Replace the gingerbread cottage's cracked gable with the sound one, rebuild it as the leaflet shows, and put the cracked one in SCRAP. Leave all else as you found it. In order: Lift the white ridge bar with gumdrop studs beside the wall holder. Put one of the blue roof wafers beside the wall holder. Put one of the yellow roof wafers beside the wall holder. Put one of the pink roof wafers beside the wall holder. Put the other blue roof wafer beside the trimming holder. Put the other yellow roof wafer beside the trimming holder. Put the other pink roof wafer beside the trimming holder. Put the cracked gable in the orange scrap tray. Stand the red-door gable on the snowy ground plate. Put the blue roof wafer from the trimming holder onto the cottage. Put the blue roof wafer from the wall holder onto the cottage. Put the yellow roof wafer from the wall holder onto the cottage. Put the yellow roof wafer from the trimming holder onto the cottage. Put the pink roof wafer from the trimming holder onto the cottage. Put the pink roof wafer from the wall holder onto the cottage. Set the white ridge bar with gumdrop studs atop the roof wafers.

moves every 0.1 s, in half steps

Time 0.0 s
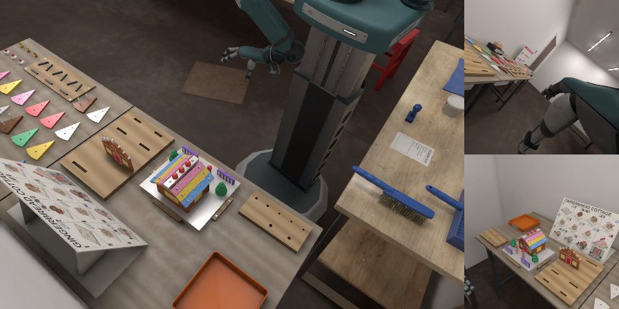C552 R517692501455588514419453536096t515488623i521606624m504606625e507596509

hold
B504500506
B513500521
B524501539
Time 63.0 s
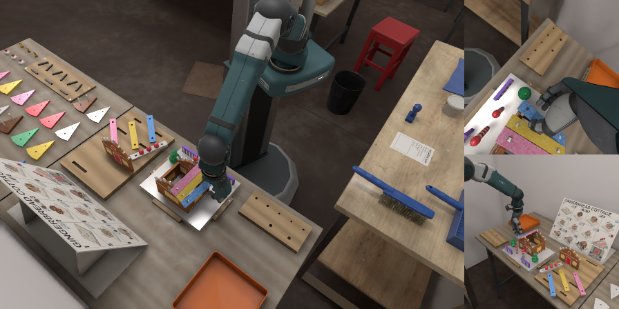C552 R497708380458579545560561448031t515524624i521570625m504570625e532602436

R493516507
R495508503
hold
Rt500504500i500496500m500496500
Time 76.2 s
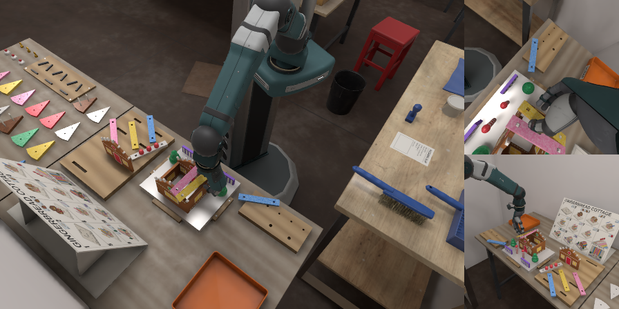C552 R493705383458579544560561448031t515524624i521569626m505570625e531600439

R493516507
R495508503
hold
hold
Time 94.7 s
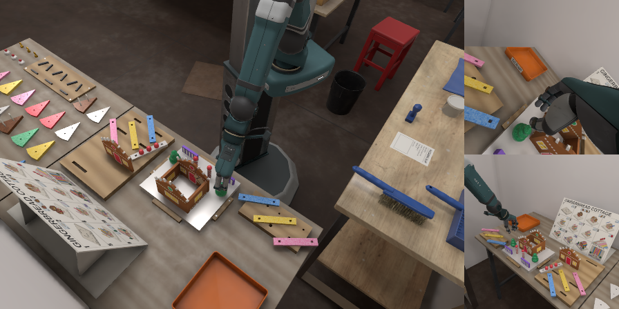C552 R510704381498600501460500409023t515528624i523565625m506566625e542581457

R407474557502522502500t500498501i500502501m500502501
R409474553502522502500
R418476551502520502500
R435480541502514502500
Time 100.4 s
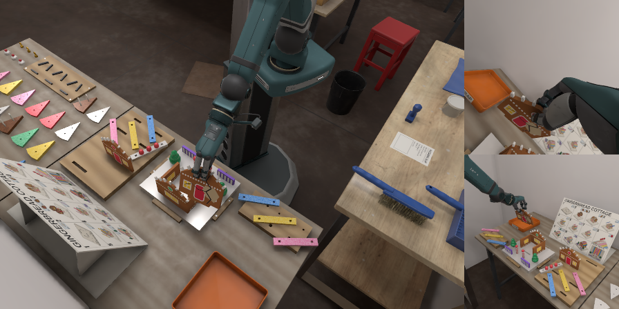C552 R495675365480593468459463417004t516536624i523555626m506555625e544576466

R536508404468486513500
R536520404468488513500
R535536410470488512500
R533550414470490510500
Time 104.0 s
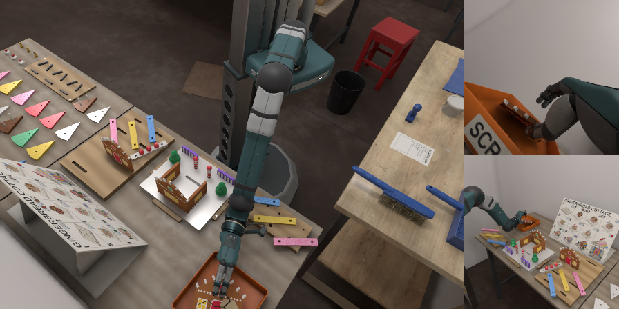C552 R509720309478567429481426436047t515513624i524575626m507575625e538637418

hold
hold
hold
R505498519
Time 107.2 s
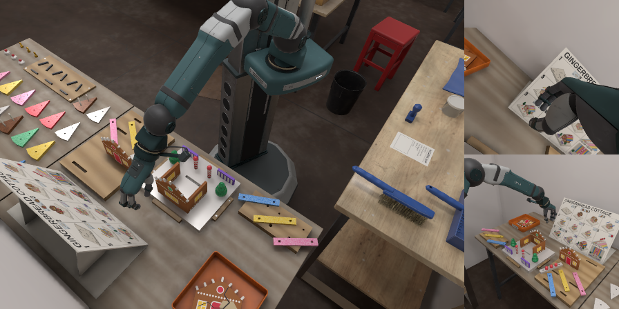C552 R451693359499600501439500421026t515527624i524568625m507567626e517604446

B459499509
B450499510
B442498508
B437498507
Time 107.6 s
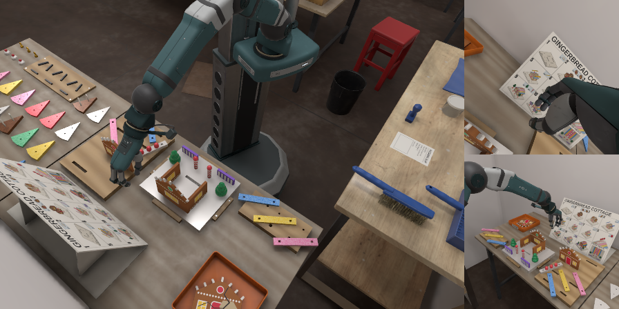C552 R441693378499600501440500420026t515527624i524568625m507567626e507604463

B434498505
B434498503
B437498502
B442498501
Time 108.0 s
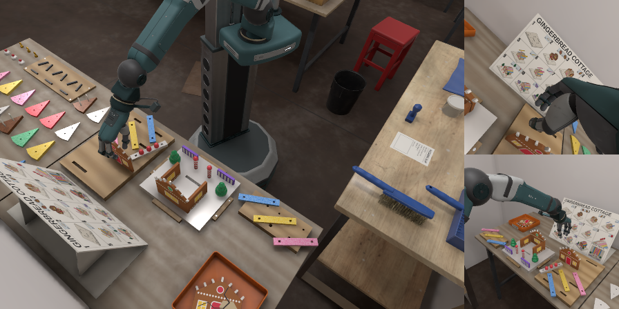C552 R429693398499600501440500420026t515527624i524568625m507567626e493604486

B449498500
B458498498
B469498497
B482499496
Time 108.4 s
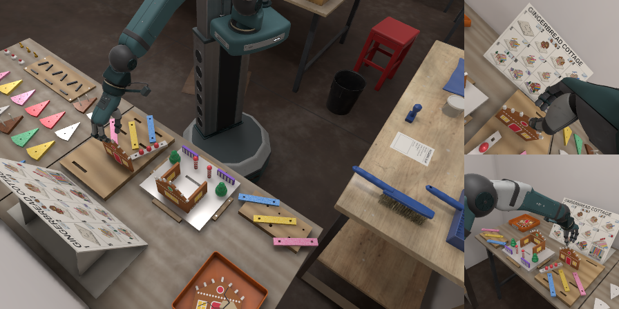C552 R420693414499600501441500419026t515527624i524568625m507567626e484604502

hold
hold
hold
hold
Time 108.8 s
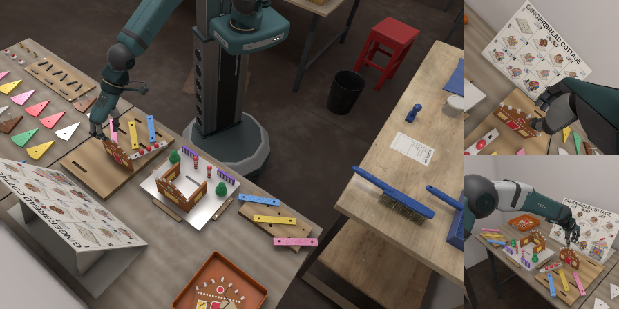C552 R418693415499600501440500420026t515527624i524568625m507567626e482604503

R500516500 B500500500
R502534498
R500544498502498500500
R500544498
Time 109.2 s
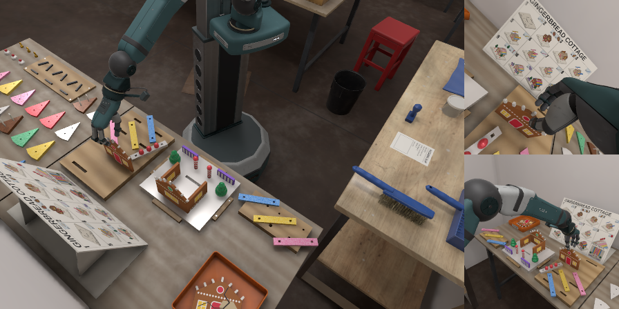C552 R418700414499600502441501419026t515527624i524568625m507567626e481606502

R500542498
R502540498
R500530500
R500522500
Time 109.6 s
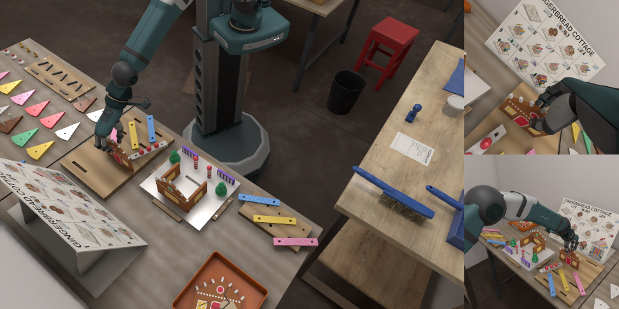C552 R419707414499600502441501419026t515527624i524568625m507567626e480610500

hold
R500502500
Rt500505500i500495500m500494500
hold
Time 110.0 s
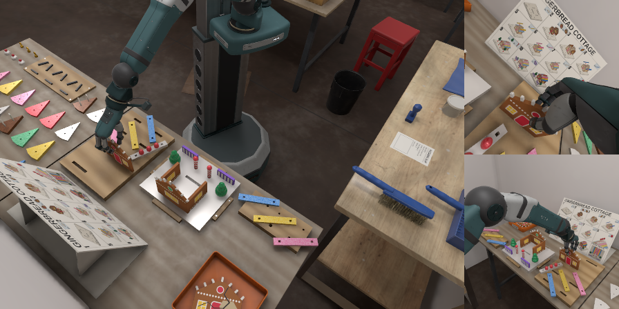C552 R418708414499600501441501419021t515529624i524565625m507565626e479611499

Rt500505500i500495500m500494500
Rt500504500i500495500m500494500
Rt500504500i500495500m500494500
Rt500504500i500495500m500494500
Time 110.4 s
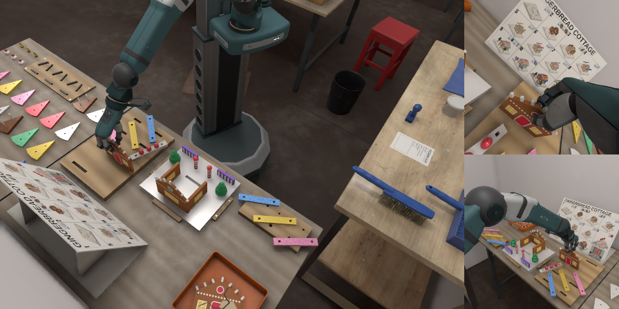C552 R418708414499600501441501419009t516534624i524559626m507557626e479611499

Rt500504500i500494500m500494500
Rt499500500i500494500m500499499
Ri500494500
Rt500506498i499498499m499496498
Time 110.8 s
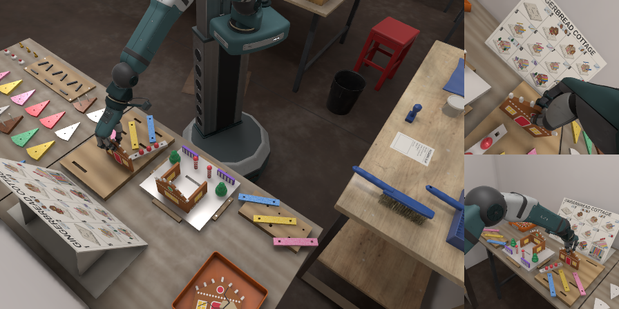C552 R418708414499600501441500419007t515533625i524554626m507556625e479611499

Rt501513496i499497498m499493498
Rt502519494i498495497m499491497
Ri498493497
hold
Rm500491495
hold
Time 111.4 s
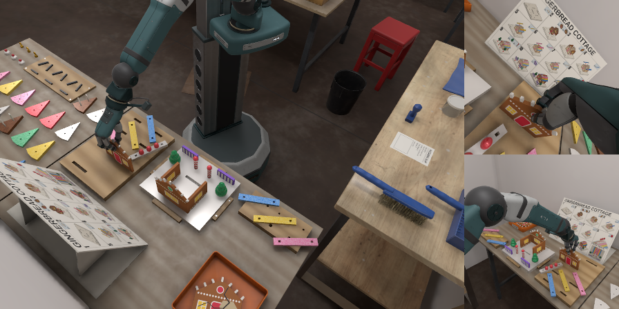C552 R418708414499600501441500419004t515536624i523555625m506554626e479611499

hold
R500492500
R500486500
R500480500
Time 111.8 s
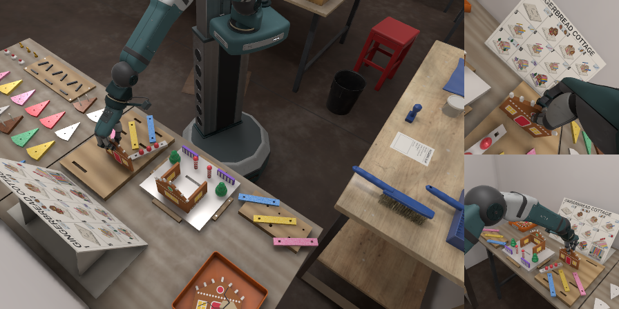C552 R418707414499600501441501419004t516535625i523555625m507554625e480610500

R502476500
R504464503
R505450509
R515444522
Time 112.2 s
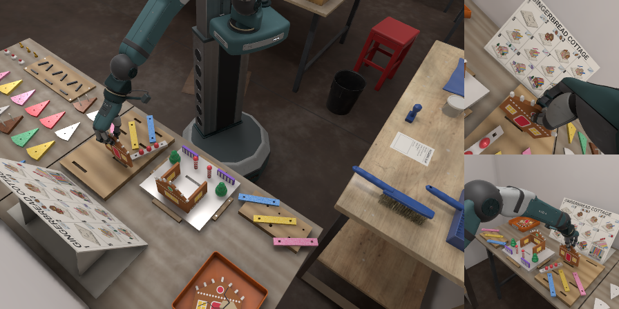C552 R419701414499600501441500419004t516535625i523555625m507554625e481606502

R526446540
R542458559
R552472574
R557482581
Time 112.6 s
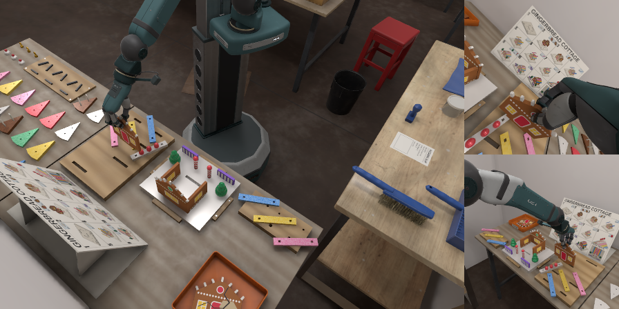C552 R427691426498600501441500419004t516535625i523555625m507554625e488592511

R557484583502500500500
R557484583
R557484583
R555486579
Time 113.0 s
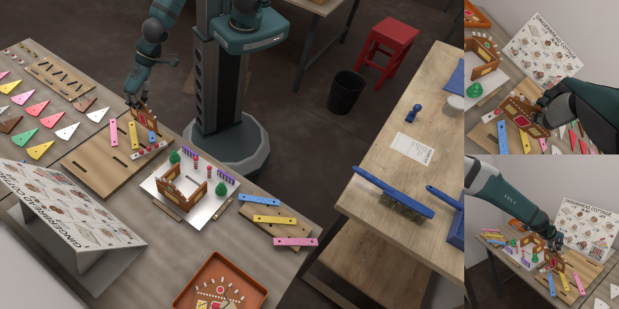C552 R439687444498600501441499419004t516535625i523555625m507554625e497580523

R550488572
R537490554
R525492536
R514498518
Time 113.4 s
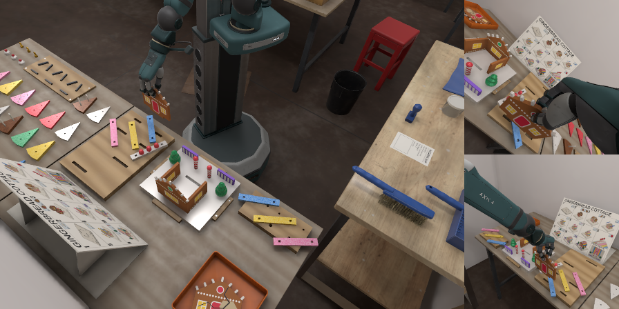C552 R448685456498600501441500419004t516535625i523555625m507554625e504575532

R503500507
Rt500516494i499494497m498490495
hold
R500498500500500500500
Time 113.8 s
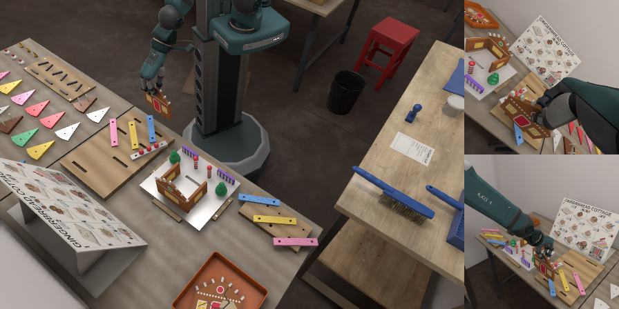C552 R448685457498600502441500420004t516536624i523555625m507554625e504574533

B506500500
B518500500
R503502496 B531500500
B542500500
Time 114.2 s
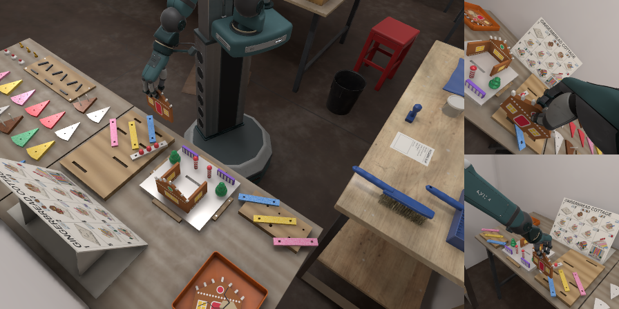C552 R450685453498600502440500420004t516536624i523555625m506554625e508574527

B551500500
B559500500
B564500500
B565500500
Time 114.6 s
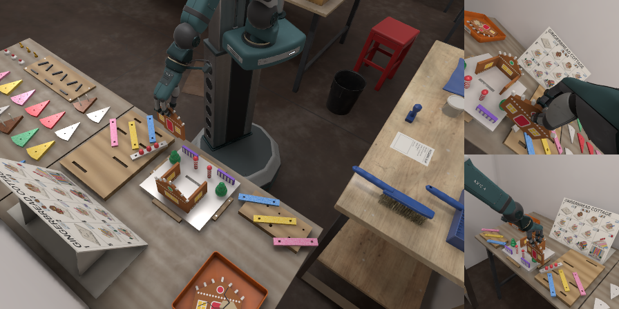C552 R464685431498600502440500420004t516536624i523555625m506554625e521574507

B564500500
B560500500
B554500500
B546500499
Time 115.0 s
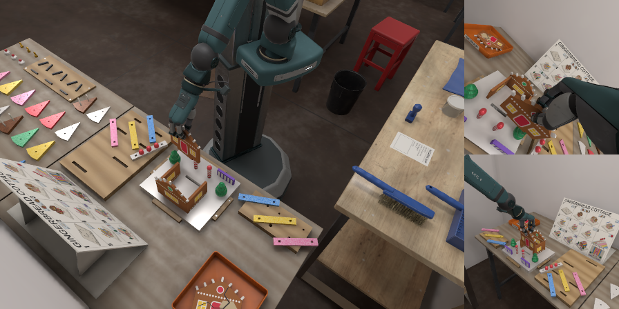C552 R478686409498600502440500420004t516536624i523555625m506554625e534574485

B535500499
B523500500
B511500500
hold
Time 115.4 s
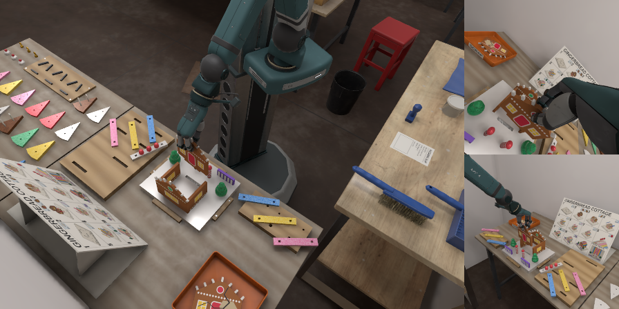C552 R483686400498600502440500420004t516536624i523555625m506554625e540574476

R500498502
hold
hold
R503506494502496502500t499516495i499494498
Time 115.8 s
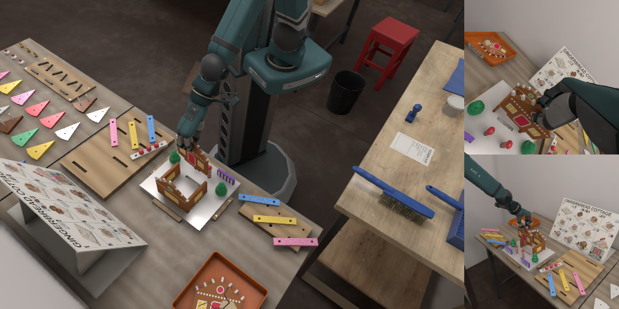C552 R483685400498600502440500420004t516536624i523555625m506554625e540574476

R505514491504490503500
R508524487505488505500
R510534489503490505500
R505540493502494502500
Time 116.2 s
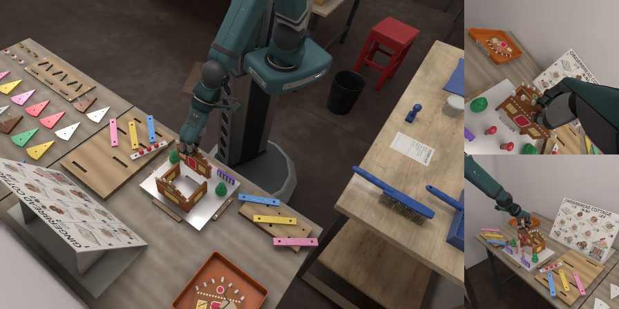C552 R484689398495600504446501416004t516536625i524556625m506554625e538576472

R503544496
R500546498
R500546500
R500540498
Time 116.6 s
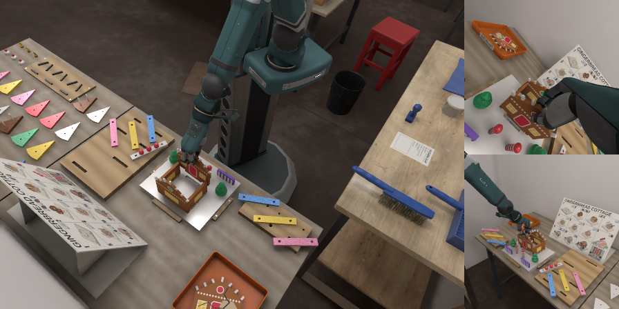C552 R484700397495600505447501415004t516536625i524556625m506554625e534580467

R500532498
R500518500
hold
R500500500
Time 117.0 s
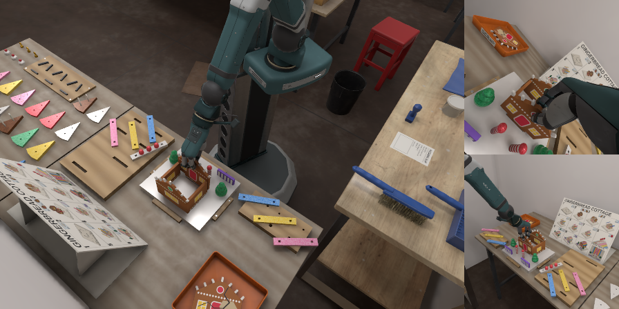C552 R484705397495600505447501415004t516536625i524556625m506554625e532582464

hold
hold
hold
R498500498
R499502496502500500500
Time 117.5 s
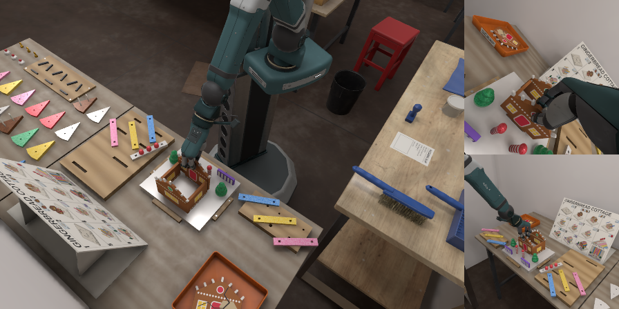C552 R484705397495600505447501415004t516536625i524556625m506554625e532582464

R498504498
R500506500
R500506500500500500500
R500508500
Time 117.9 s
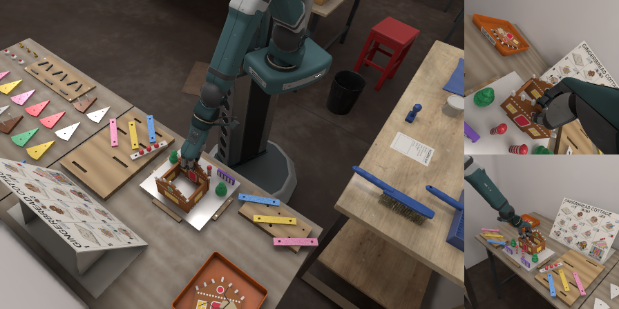C552 R484706397495600505447502415004t516536625i524556625m506554625e531583463

R500508500
R500508500
R500508500t498515494m499489494
R500508500t499512496i499496499m499492496
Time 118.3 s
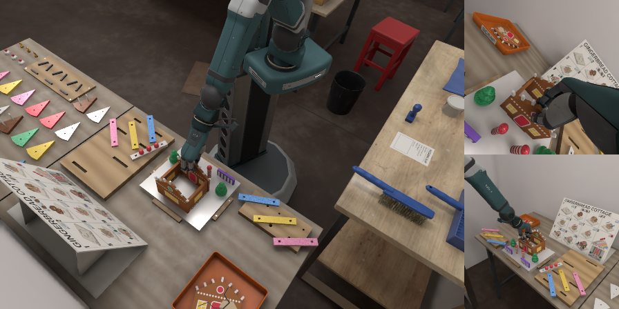C552 R484708396495600505447502415004t515536625i524555625m506554625e530584462

Rt500504499i500499500m500497499
Rt500499500i500501500m500501500
R502502500t500497500i500503500m500503500
Rt500495500i500505500m500505500
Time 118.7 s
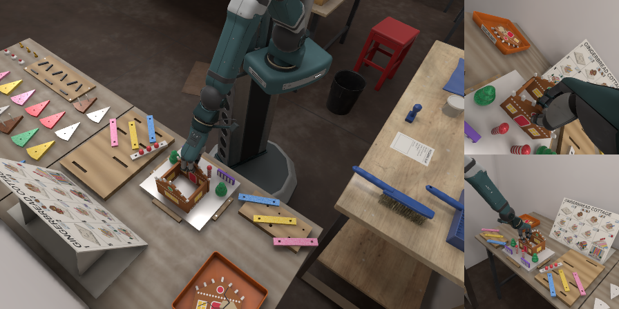C552 R484708396495600505447502415008t515533625i524557625m506555625e530584461

Rt500491500i500510500m500513500
Rt500495500i500508500m500510500
Ri500505500m500506500
Ri500501500
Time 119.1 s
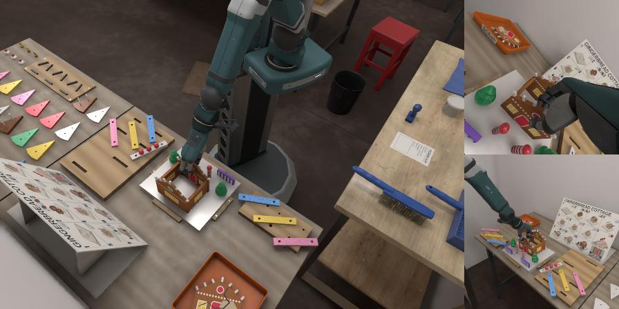C552 R484708396495600505447502415024t515527625i524566625m506566625e530584461

hold
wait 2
R500484500
R500468500
R500460502
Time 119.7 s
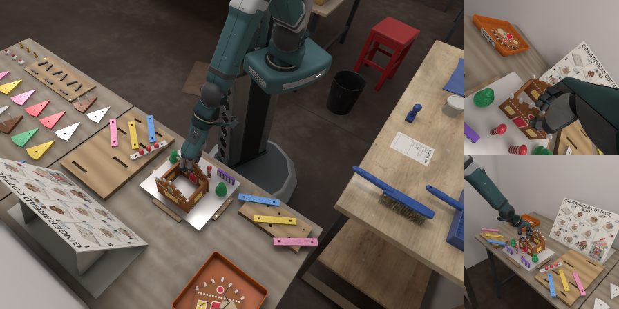C552 R484704396495600505447502415024t515527625i524566625m506566625e531582463

R500460502
R500464500
R500470500
R500484500
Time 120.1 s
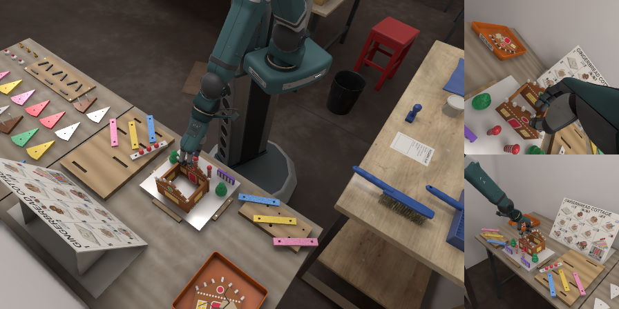C552 R484697397495600505447502415024t515527625i524566625m506566625e534579467

R500494500
hold
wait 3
Rt500499500i500502500m500499499
Rt500491501i499512502m499491494
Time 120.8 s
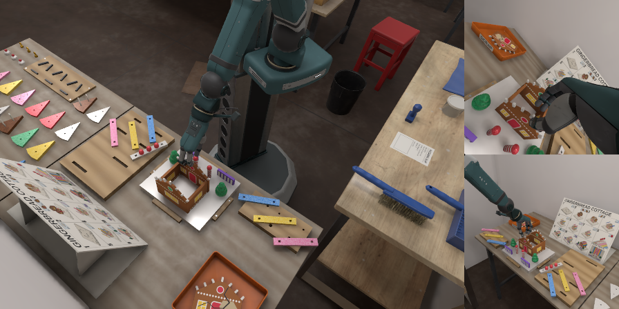C552 R484697397495600505447502415025t515527625i524567626m506566625e535579468

Rt500477502i497526502m499481478
Rt500467499i496531499m500480462
Rt500470497i493527496m499487462
Rm501496473
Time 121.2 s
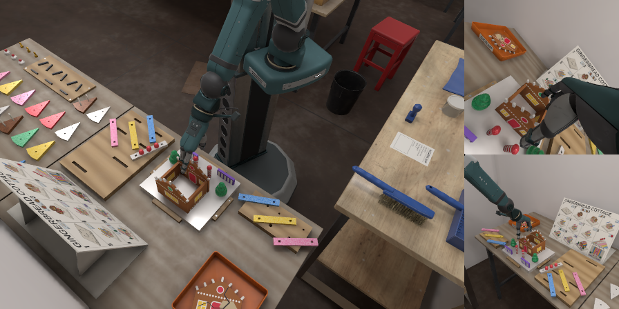C552 R484697397495600505447502415065t515493624i518603625m505543583e535579468

hold
Rm501500495
Rm500500498
R510504497t500511501i499488502
R527514492500496498500
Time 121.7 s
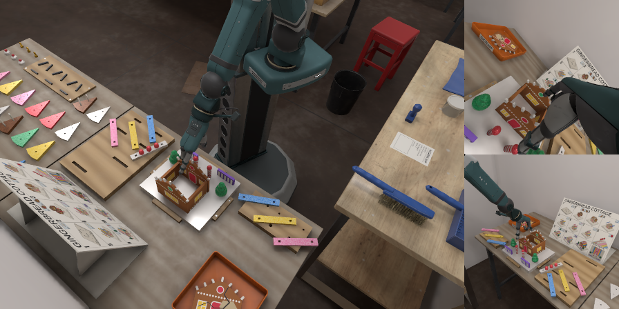C552 R485697396495600505448502415067t515491624i516603625m506543575e535579468

R551526485500492498500t500513500i500487501
R570536480498488498500t500510496i500489492
R582540476496486499500t500511489i500490488
R591544475496484497500t501512483i501489483
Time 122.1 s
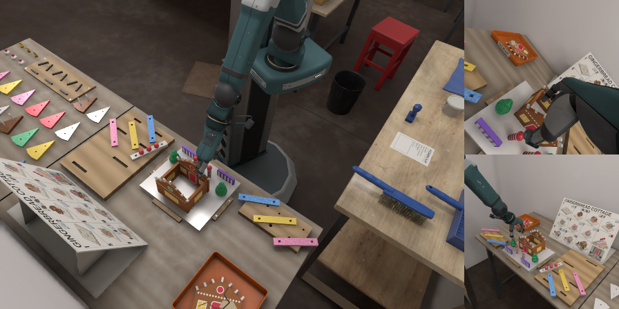C552 R498704393496600504455501411041t515508620i515584619m506543575e537580463

R593546473498484498500t501510486i501490489
R593546473498484498500t501511492i501491494
R595546473499484496500t499502499i499501501m500500499
R595544473499482496500t500504499i500497499
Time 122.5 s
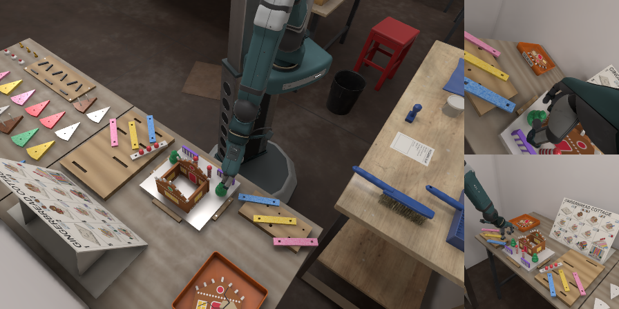C552 R517714387498600502466501406024t517520607i516574608m506543574e541584455

R591544473496482497500t500501499i501497499
R587542474496484497500t500505498i501492497m500500497
R574534478499488496500t500499500i500499500m500500501
R555524484498490498500t500503499i500497499m500500499
